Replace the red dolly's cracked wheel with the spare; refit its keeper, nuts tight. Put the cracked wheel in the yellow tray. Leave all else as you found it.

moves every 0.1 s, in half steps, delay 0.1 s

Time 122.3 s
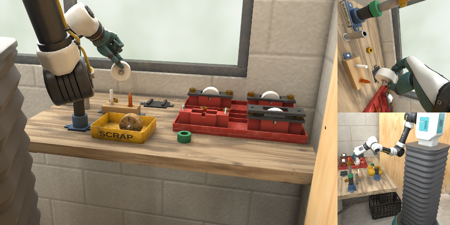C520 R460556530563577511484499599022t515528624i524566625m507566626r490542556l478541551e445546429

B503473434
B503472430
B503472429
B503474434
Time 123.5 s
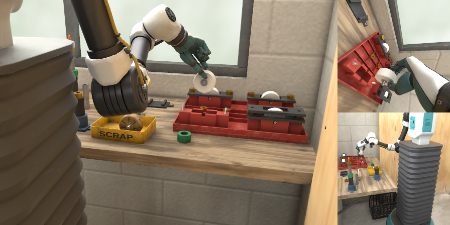C520 R527556499563577487522499598022t515528624i524566625m507566626r490542556l478541551e474546410

hold
hold
hold
hold
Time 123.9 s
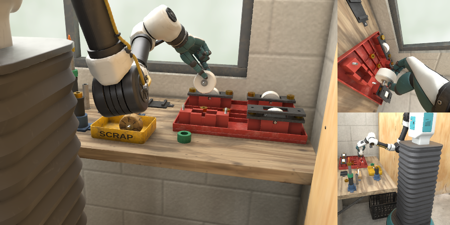C520 R528557499563577487522499598022t515528624i524566625m507566626r490542556l478541551e475546410

R498498495500496500500t500521494m499488495r500501500l500501499
R499502491501494498500
R501518490
R500534494500498500500
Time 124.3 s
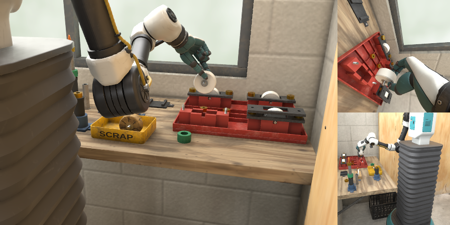C520 R528557498563577488520499598023t515528624i524566625m507566626r490543556l478542551e476546408

R499546497
R496546501
R496546501
R498544499
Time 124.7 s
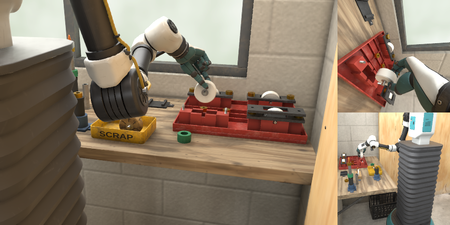C520 R528564497563577488519499598023t514528624i524566625m506566626r490543556l478542551e475547405

R498538499
R498530499
R498524499
R498522499
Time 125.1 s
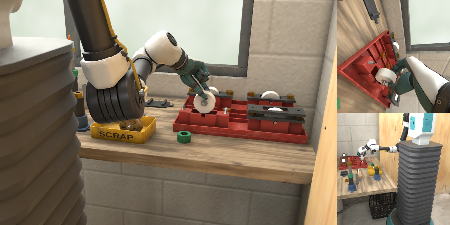C520 R528574497563577488519499598023t514528624i524566625m506566626r490543556l478542551e473547404

R498522499
R496522499
R498522499
R498520499
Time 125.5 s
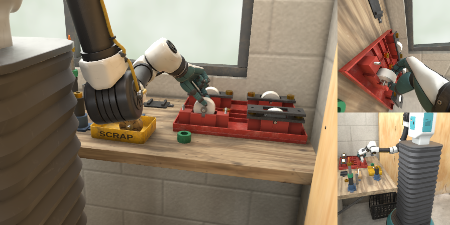C520 R528579497563577488519499598023t514528624i524566625m506566626r490543556l478542551e472548403

R498514499
R498506499
hold
R497498501
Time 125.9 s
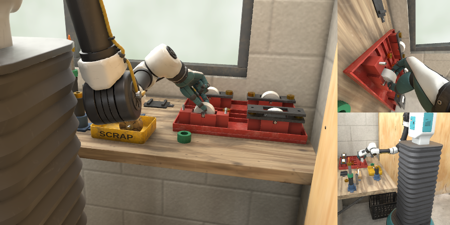C520 R528582497563577488519499598023t515528624i524566625m506566626r490543556l478542551e472548403

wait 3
Rt501511497i499495499m500494498
R498496499t501500500i500499500m500499500
Rt500498500i500502500m500502500
R498492499t500496500i500504500m500504500
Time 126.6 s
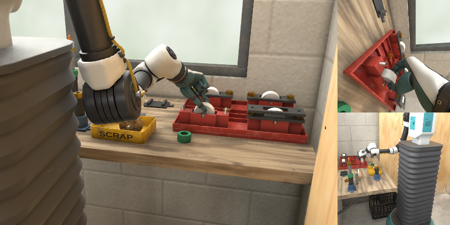C520 R528582497563577489519499598024t515527625i524566625m507566626r490543556l478542551e472548403

R498482499t500490500i500511500m500511500r500499502l500499501
R503470499t500478499i500522500m500522499r500498504l501497503
R517460495501500504500t500482499i500517500m500518499r500499503l501498506
R537456492502500511500r500499506l501499504
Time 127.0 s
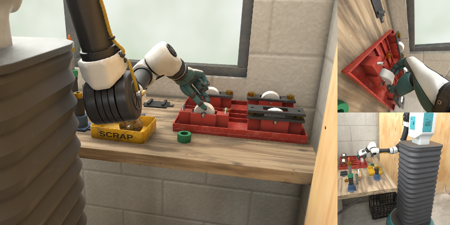C520 R528580497563577488519499598046t515517625i524577625m507577626r490542558l478541552e472548403

R567462483505500523500t500497500l500500502
R595468478505500534500r500499505l500500502
R613472474508502543500r500499503
R616476473509502548500r500500502
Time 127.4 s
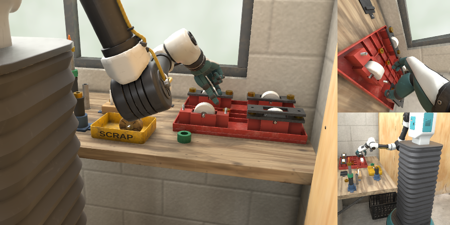C520 R537574495555583490519499598068t515505624i524587625m507588625r490541563l478540556e491542399

R614478472509502548500r500500501l500500502
R609478475509500546500
R606478476508502543500
R608478477507502541500l501500501
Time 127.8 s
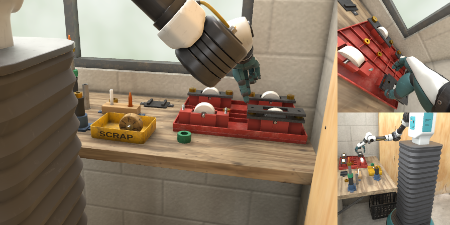C520 R559571490528596494520500598067t515505624i524587625m507588625r490540566l478540558e519520393

R591480481508502532500
R571486485507500522500l501499501
R537492490
R512494496501500504500
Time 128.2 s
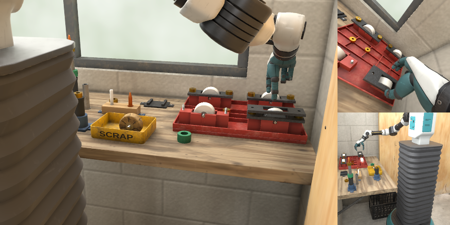C520 R578568486503600499521500598067t515505624i524587625m507588625r490540566l479540559e527508398

hold
hold
hold
hold
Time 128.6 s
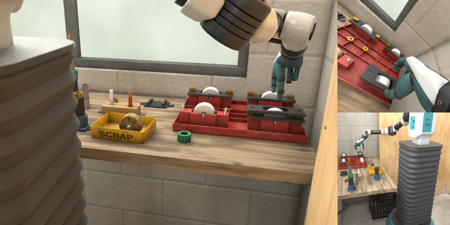C520 R581567486500600500520500598067t515505624i524587625m507588625r490540566l479539560e527508400

hold
R496496499
hold
hold
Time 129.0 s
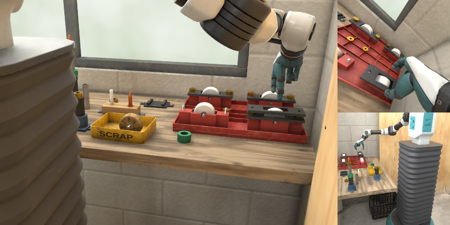C520 R581567486500600500520500598067t515505624i524587625m507588625r490540566l479539560e527508400

hold
R496520499
R496542499
R496550499
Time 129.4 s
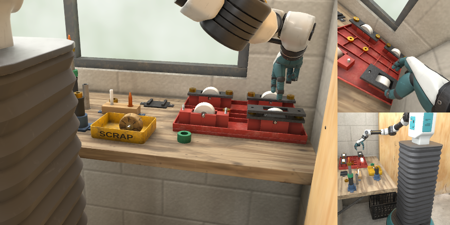C520 R581567486500600500520500598067t515505624i524587625m507588625r490540566l479539560e527508401

R498538499
R498532499
R496526499
R496516499
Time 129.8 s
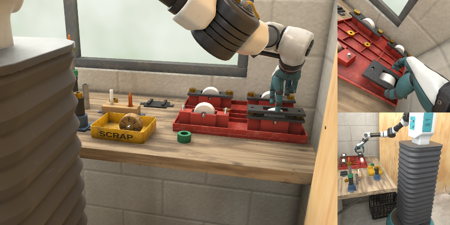C520 R581577485500600500520500598067t515505624i524587625m507588625r490540566l479539560e523513405

hold
hold
hold
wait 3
R496494499
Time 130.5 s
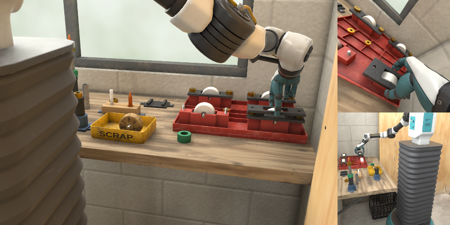C520 R581580485500600500521500598067t515505624i524587625m507588625r490540566l479539560e522514406

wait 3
Rt500505500i500494500m500495500
R498496499501502498500
Rt500505500m500495500
R496496499500500500500t500505500i500495500m500495500
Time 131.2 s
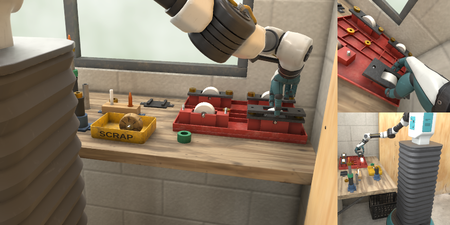C520 R581580486500600500521500598060t515509624i524583625m507585625r490540566l479539560e522514406

Rt500505500i500495500m500495500
Rt500499500i499500500m500495500
Rt501504500i499498500m500499500
Rt501513499i499495500m500496499r500500498l500500498
Rt502522497i499490499m499493498r500500497
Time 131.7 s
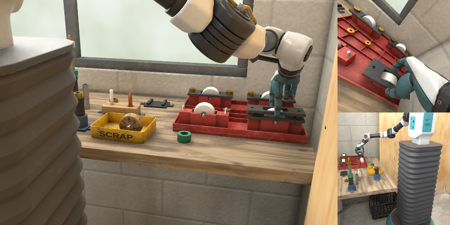C520 R581580486500600500521500598056t515510624i523581625m507580625r490540566l479539560e522514406

R498494499t502523497i499489499m499491498l501500497
R496482499t501523497i499487499m499489498r500500497l501501497
R489468500r500500497
R467462503i500487498l501500498
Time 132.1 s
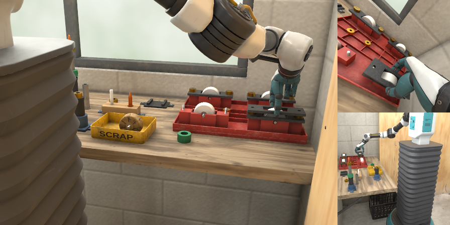C520 R581580486500600500521500598053t515513624i523580625m506581625r490540563l479539557e522514406

R441466511t501523496m500489498r500500497l500500498
R416478517
R402488520r500501497l500500498
R390494523502500501500
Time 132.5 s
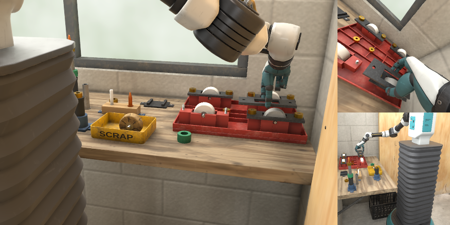C520 R572574487500600500521500598052t514512624i524579625m506580625r490540560l479540554e524513397

R389496525r500501498l500501498
R389496525
R392498523500502500500
R395498522r499501499l500501499
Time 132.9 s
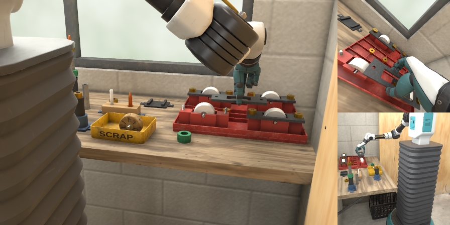C520 R551573492500600501521499598052t514512624i524579625m506580625r490541557l479540552e520518392

R399498522
R417498519
R438502514t502523496r500502499
R465502509
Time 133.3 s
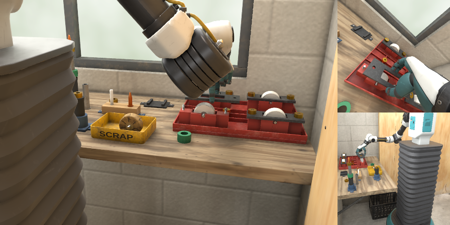C520 R533573496501600501522499598052t514512624i524579625m506580625r490542556l478541551e509529394

hold
hold
hold
hold
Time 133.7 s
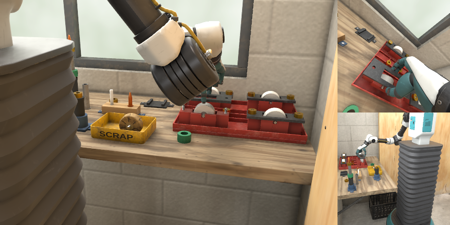C520 R529574497500600501522499598052t514512624i524579625m506580625r490543556l478541551e506532395

hold
hold
R497498501
hold
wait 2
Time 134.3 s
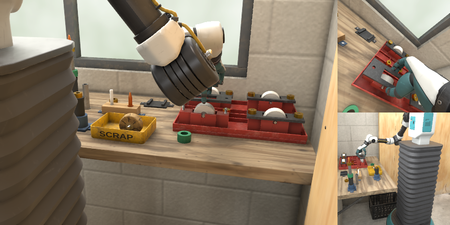C520 R529574497500600501522499598052t514512624i524579625m506580625r490543556l478541551e506532395

R500500500500502500500
R499502502499502502500t503523497i498488499
R499510502499502502500
R497516501
R498520499
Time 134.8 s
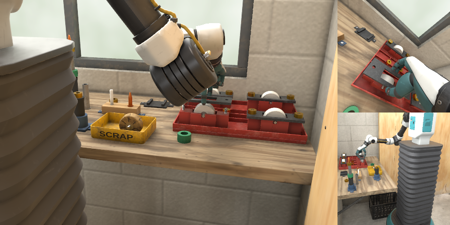C520 R529576497499600500523500597053t515512625i523580626m506580625r490543556l478541551e505533396

R498522499
R498522499
R497522501
R497522501
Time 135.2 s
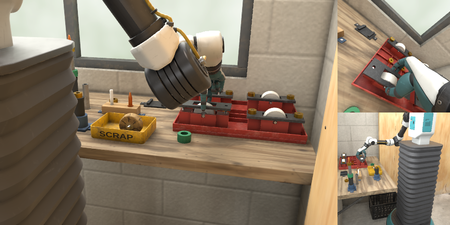C520 R529581497499600500523500597053t515512625i523580626m506580625r490543556l478541551e503535396

R498522499
R498514499
R498506499t501523496i499488498m500490498
hold
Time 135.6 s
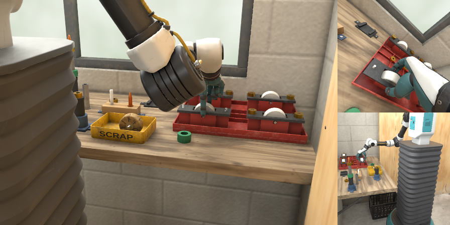C520 R529585497499600500523500597053t515512625i523580626m506580625r490543556l478541551e501536397

hold
Rt500512499i500494499m500495499
Rt500499500i500500501m500499500
Rt500498500i500502500m500502500
R500494500t500496500i500504500m500504500
R498484499t500494500i500508500m500508500r500499502l500499501
R497472501r500496503l501497503
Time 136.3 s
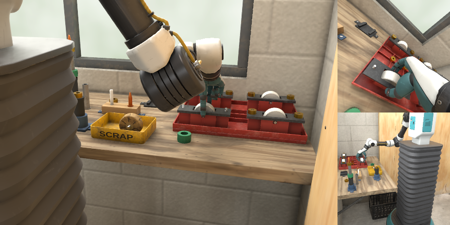C520 R529585497499600500523500597058t515509624i523582626m506582625r490543556l478541551e501536397

R497460509500492500500t500497500i500504500m500504500r500499505l501498505
R499456521500482500500t501500500r500499504
R504458548500462500500t500501500r500501505
R506466572498444499500t500501500r500499505l500501503
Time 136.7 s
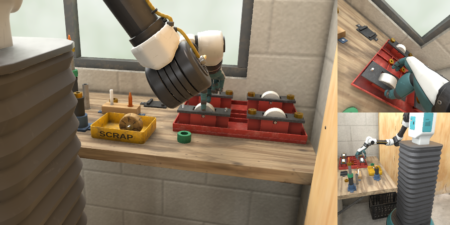C520 R529579499499600500518500598068t515505625i523588626m506588625r490541560l479539555e504534398

R507480589501434498500
R505492593501432498500r500500502l500500502
R502502579503446499500r500500501l500500501
R500506559502462501500l500500501
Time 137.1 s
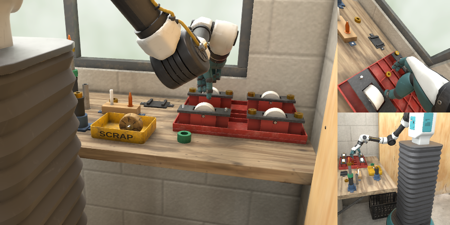C520 R531575514500600499478501598068t515506624i523588626m506588625r490540565l478540558e504530420

R498506529
R499500508501494498500
R499496497l501499501
hold
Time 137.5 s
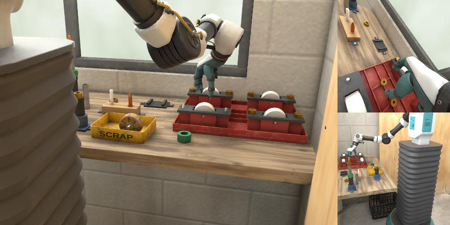C520 R531577523499600500462500593068t515506624i523588626m506588625r490540566l478540559e501525433

hold
hold
R498512499t500504500i500497500m500495500
R499530497t500511500i500490500m500488500
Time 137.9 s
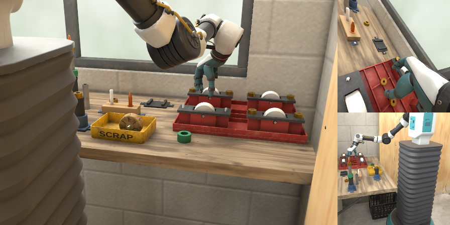C520 R531577523500600500462500593068t515506624i523588626m506588625r490540566l479539560e501525433

R499544497500498500500t500511500i500490500m500488500
R499548497t500511500i500490500m500488500
R497544497t500509500i500493500m500495500
R497538497t500502500i500494500m500495500
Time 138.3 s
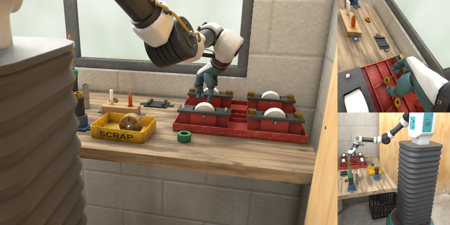C520 R531584523500600500461500592045t515516625i523578626m506576625r490540566l479539560e499524436

R497526497t500503500i500495500
R498518499
R496508499t501509498i500495499m500496499r500500499l500501498
Rt500504499i500497499m500498499r499500500l500500499
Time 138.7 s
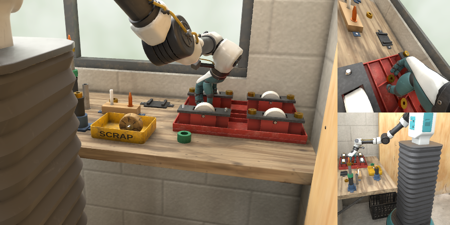C520 R531591522500600500461500592035t515521625i523571626m506571625r490540566l479539560e498524438

Rt500501500i501500500m500501500r500500501l500500501
Rm500502501r500500501l500500501
hold
Rt500499500
R499496497
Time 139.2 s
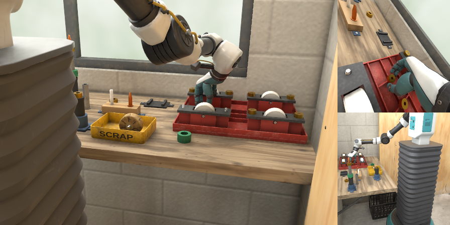C520 R531592523500600500461500592031t515524624i524570626m506570625r490540566l479539560e498524438

R499496496
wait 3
R497496497t500504500i500494500m500495500
hold
R494494498t500504500i500494500m500494500
